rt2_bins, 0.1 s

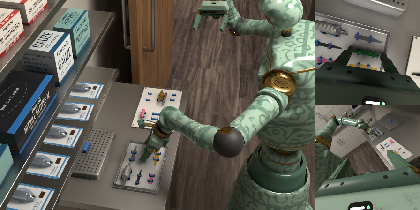R 407 -93 324, 4 88 -48, 96 -16 -21, 110. L 519 390 23, 47 6 -88, 14 -99 1, 81. Camera 116 1461 1189, 24 -73 -63, -95 -32 0

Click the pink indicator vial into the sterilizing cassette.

0 128 128 128 128 128 128 0 133 113 135 129 126 128 68
